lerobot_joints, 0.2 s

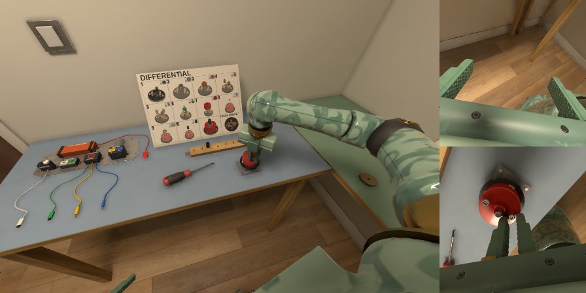R joints 63 61 -59 112 112 -116 -41, 450 -312 881, 1 0 -100, -81 -59 -1, 13. L joints -16 44 -31 113 81 -19 126, 290 135 698, 45 -73 -52, -82 -57 9, 110. Torso joints 286. Base. Camera 160 -36 1323, 63 -32 -71, -45 -89 0
{"right_j1.pos": 63.2, "right_j2.pos": 60.5, "right_j3.pos": -58.9, "right_j4.pos": 112.2, "right_j5.pos": 112.1, "right_j6.pos": -116.1, "right_j7.pos": -40.9, "right_grip.pos": 11, "left_j1.pos": -16.2, "left_j2.pos": 44.4, "left_j3.pos": -31.4, "left_j4.pos": 113.1, "left_j5.pos": 81.5, "left_j6.pos": -19.0, "left_j7.pos": 126.4, "left_grip.pos": 100, "t1.pos": 285.6, "forward.pos": 0.0, "left.pos": 0.0, "turn_left.pos": 0.0}

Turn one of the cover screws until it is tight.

{"right_j1.pos": 61.8, "right_j2.pos": 60.6, "right_j3.pos": -57.1, "right_j4.pos": 112.6, "right_j5.pos": 112.4, "right_j6.pos": -117.1, "right_j7.pos": -57.1, "right_grip.pos": 11, "left_j1.pos": -16.2, "left_j2.pos": 44.4, "left_j3.pos": -31.4, "left_j4.pos": 113.2, "left_j5.pos": 81.5, "left_j6.pos": -19.0, "left_j7.pos": 126.3, "left_grip.pos": 100, "t1.pos": 285.6, "forward.pos": 0.3, "left.pos": 0.1, "turn_left.pos": 0.0}
